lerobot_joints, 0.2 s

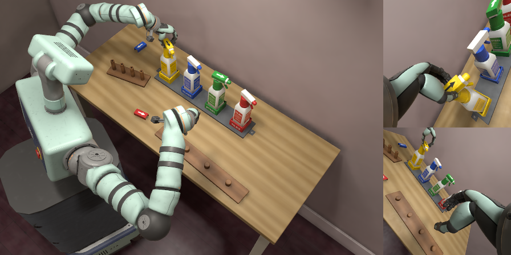R joints 78 101 -31 124 132 -87 48, 428 -258 307, 0 0 -100, 87 50 0, 40, tips 12 13 105, 20 65 106, 6 66 105. L joints 83 61 -43 105 98 -108 89, 579 177 230, 0 -2 -100, -100 5 0, 22, tips 13 -21 104, 20 -55 105, 6 -56 105. Torso joints 180. Base. Camera 97 -831 1385, 27 45 -85, 86 -50 0
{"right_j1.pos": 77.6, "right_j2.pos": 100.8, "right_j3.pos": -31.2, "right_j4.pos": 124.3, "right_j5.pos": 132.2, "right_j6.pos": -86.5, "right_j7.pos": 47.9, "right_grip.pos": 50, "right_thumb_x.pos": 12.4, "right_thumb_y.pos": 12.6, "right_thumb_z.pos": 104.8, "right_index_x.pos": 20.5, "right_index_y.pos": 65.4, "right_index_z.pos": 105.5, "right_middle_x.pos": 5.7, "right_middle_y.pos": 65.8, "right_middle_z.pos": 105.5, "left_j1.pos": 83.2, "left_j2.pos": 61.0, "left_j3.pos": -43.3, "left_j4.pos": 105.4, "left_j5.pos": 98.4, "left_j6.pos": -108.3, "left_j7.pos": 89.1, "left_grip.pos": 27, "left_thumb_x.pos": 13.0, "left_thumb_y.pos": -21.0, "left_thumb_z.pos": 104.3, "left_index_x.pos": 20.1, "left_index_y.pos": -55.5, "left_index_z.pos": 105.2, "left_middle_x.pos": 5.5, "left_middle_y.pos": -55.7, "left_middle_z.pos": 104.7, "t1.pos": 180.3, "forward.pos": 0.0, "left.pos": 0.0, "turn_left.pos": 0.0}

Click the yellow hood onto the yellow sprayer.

{"right_j1.pos": 77.7, "right_j2.pos": 100.5, "right_j3.pos": -31.3, "right_j4.pos": 124.1, "right_j5.pos": 132.1, "right_j6.pos": -86.8, "right_j7.pos": 48.0, "right_grip.pos": 50, "right_thumb_x.pos": 12.5, "right_thumb_y.pos": 12.4, "right_thumb_z.pos": 104.8, "right_index_x.pos": 20.4, "right_index_y.pos": 65.4, "right_index_z.pos": 105.5, "right_middle_x.pos": 5.7, "right_middle_y.pos": 65.9, "right_middle_z.pos": 105.5, "left_j1.pos": 82.2, "left_j2.pos": 60.9, "left_j3.pos": -43.4, "left_j4.pos": 105.7, "left_j5.pos": 97.4, "left_j6.pos": -107.5, "left_j7.pos": 88.8, "left_grip.pos": 7, "left_thumb_x.pos": 17.0, "left_thumb_y.pos": -59.1, "left_thumb_z.pos": 85.3, "left_index_x.pos": 16.8, "left_index_y.pos": -35.6, "left_index_z.pos": 97.2, "left_middle_x.pos": 4.6, "left_middle_y.pos": -37.7, "left_middle_z.pos": 95.6, "t1.pos": 180.0, "forward.pos": 0.0, "left.pos": 0.0, "turn_left.pos": 0.0}
